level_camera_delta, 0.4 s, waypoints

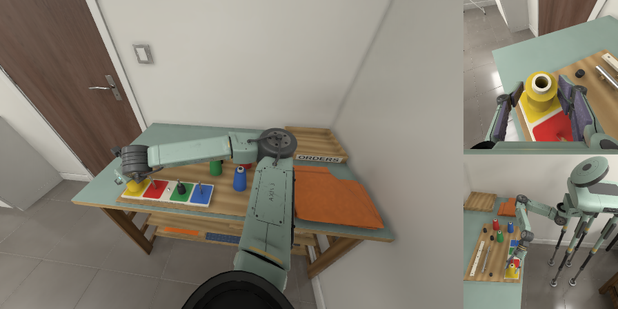R -389 439 402, -59 69 42, 56 -3 83, 63. Base. Camera 1311, 0 64 77, 100 0 0

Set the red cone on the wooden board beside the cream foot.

R500496501500500500503 B500500500
